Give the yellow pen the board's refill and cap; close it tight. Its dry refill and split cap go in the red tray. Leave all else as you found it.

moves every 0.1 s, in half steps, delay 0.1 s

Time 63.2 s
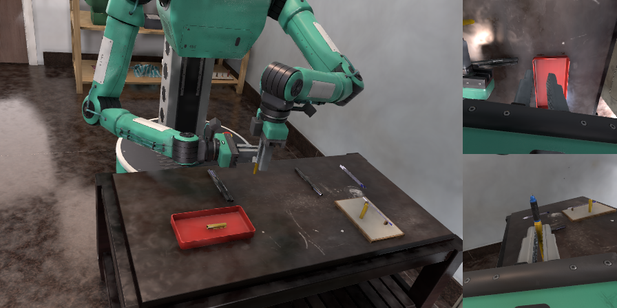C531 R543633482597500524524500403009e415643525 L541621446500600499506499400021e601583517

L518484553503574500500e551466520
L513490549502574501500
L510492546502572501500
L510492546500572500500
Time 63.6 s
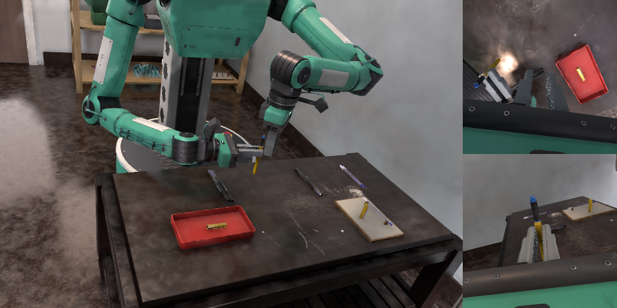C531 R543633482597500524524500403009e415643525 L545618457500600499453499411021e610577522

L510492546501572498500
L509492545501574498500
L506494545500574500500
L500496545500572500500
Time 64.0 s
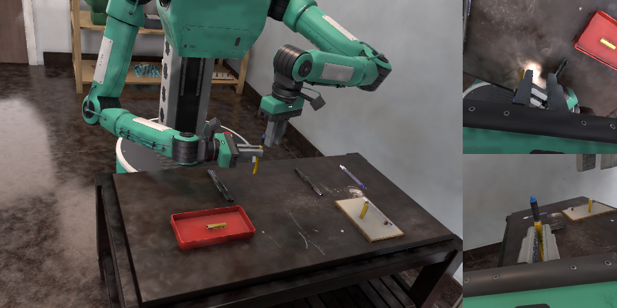C531 R543633482597500524524500403009e415643525 L546617465500600500419500441021e615575525

L498498546500572500500
L492500543500574500500
L490502542500572500500e509502511
L486504541501568498500
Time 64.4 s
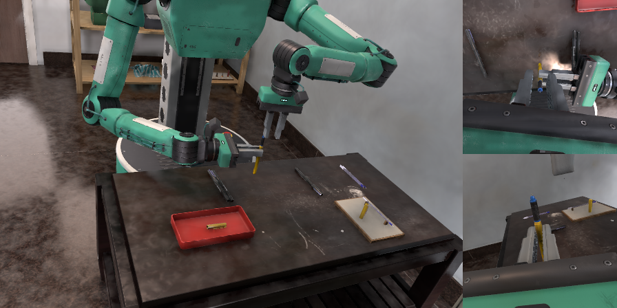C531 R543633482597500524524500403009e415643525 L546617474500600499400500491021e619573529

L486504538501562498500
L488502529500548500500
L493500520500532500500
L496500510500516500500
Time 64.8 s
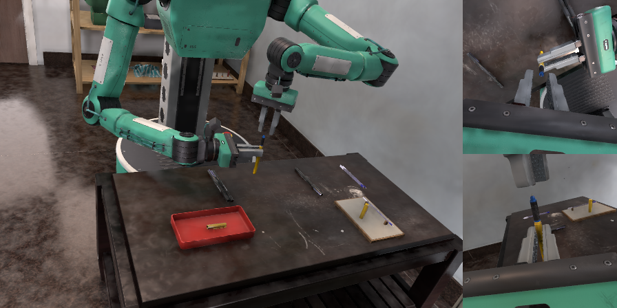C531 R543633482597500524524500403009e415643525 L543618481500600500406500535021e621573530

hold
hold
L500508500
L500520500502500501500
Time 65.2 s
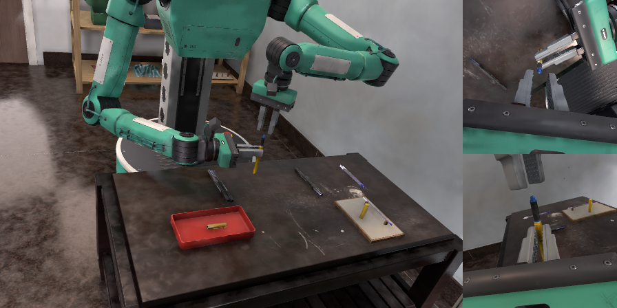C531 R543633482597500524524500403009e415643525 L542618482500600500409500541021e621573530

L499532502
L499536502
L499534502
L499526502
